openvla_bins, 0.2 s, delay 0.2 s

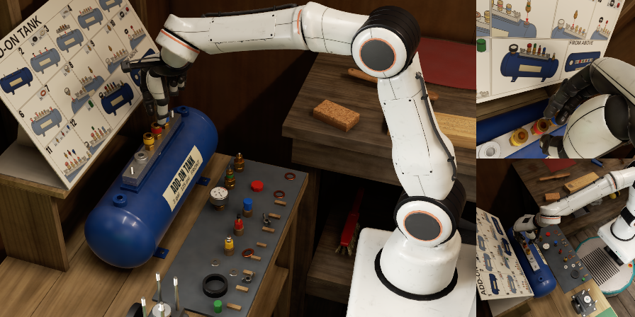R -185 -106 1673, -3 80 60, -34 -58 74, 25, tips 21 43 176, 34 89 178, 9 90 178, -14 56 89, -31 56 82. Base. Camera 1263, 1 -78 -63

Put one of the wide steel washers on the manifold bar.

131 129 126 128 136 134 45 128 128 128 128 128 128 128 128 128 128 128 129 128 128 128 128 128 128
